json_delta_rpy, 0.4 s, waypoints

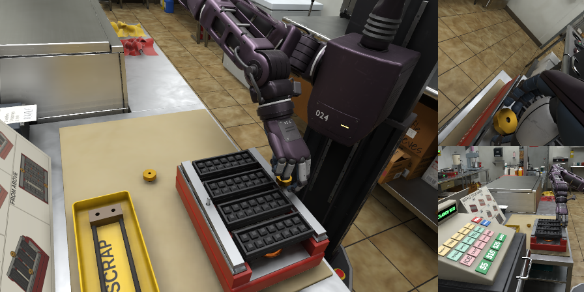R 384 34 115, 0 0 -100, 26 97 0, 38, tips 12 14 104, 20 64 106, 5 65 105, -8 34 55, -18 33 50. Base. Camera 797 207 484, -62 -51 -60, -70 71 11

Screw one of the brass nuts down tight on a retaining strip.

{"arm": {"position": {"x": 1.3, "y": -1.2, "z": -1.3}, "rotation": {"roll": 0.1, "pitch": -0.1, "yaw": 38.2}, "grip": 0.31, "thumb": {"thumb_x": 0.0, "thumb_y": 8.3, "thumb_z": 0.1}, "index": {"index_x": 0.1, "index_y": -4.5, "index_z": 0.2}, "middle": {"middle_x": 0.0, "middle_y": -8.4, "middle_z": 0.0}, "ring": {"ring_x": 0.0, "ring_y": -0.3, "ring_z": -0.7}, "little": {"little_x": 0.4, "little_y": -0.1, "little_z": -0.5}}, "base": {"forward": 0.1, "left": 0.0, "turn_left": 0.0}}
